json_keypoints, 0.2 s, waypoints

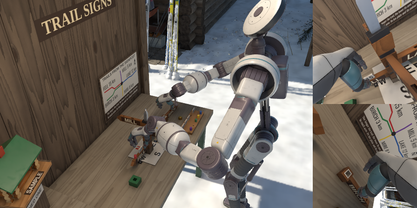R 641 -91 108, 6 -41 -91, 99 14 0, 64, tips 21 15 153, 30 99 155, 6 100 154. L 596 403 146, 5 0 -100, -100 -6 -5, 41, tips 21 -26 153, 30 -88 154, 6 -88 154. Base. Camera -112 1559 1347, 38 -74 -56, -90 -43 -3
{"right": {"points": [634.5, -42.0, 217.4, 599.6, -96.8, 108.0, 683.3, -85.2, 108.1], "thumb": [21.4, 14.6, 153.4], "index": [29.6, 98.7, 154.7], "middle": [6.1, 100.3, 154.4]}, "left": {"points": [590.7, 402.9, 266.1, 565.7, 401.7, 144.8, 626.9, 405.1, 147.7], "thumb": [21.0, -26.4, 152.8], "index": [29.7, -88.3, 154.4], "middle": [5.5, -88.1, 154.3]}, "base": [0.0, 0.0, 0.000]}

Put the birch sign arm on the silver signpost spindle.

{"right": {"points": [642.4, 9.8, 194.5, 602.3, -51.4, 90.9, 684.1, -49.8, 90.6], "thumb": [21.4, 18.8, 153.4], "index": [29.7, 96.5, 154.7], "middle": [6.1, 99.0, 154.4]}, "left": {"points": [585.7, 432.9, 282.5, 550.2, 430.6, 161.1, 630.4, 434.7, 164.2], "thumb": [21.0, -15.4, 152.8], "index": [29.7, -99.3, 154.3], "middle": [5.5, -99.1, 154.3]}, "base": [0.0, 0.1, 0.000]}
